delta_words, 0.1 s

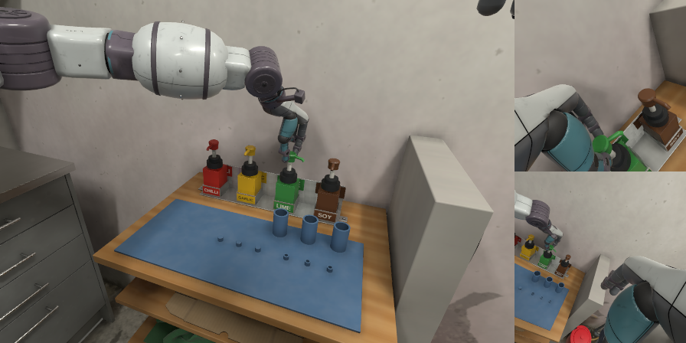R 174 -37 208, 0 100 0, 46 0 89, 119, tips 21 -14 152, 30 130 154, 6 130 155. L 99 294 713, -1 100 0, -61 0 -79, 11, tips 22 -36 153, 23 -81 154, 9 -54 82. Camera 472, 1 44 90, 100 -2 0

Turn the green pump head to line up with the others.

R right 0 tipaway 0t500500500i500500500 L right 0 cw 11 close 11t501493498i501507498m500500499
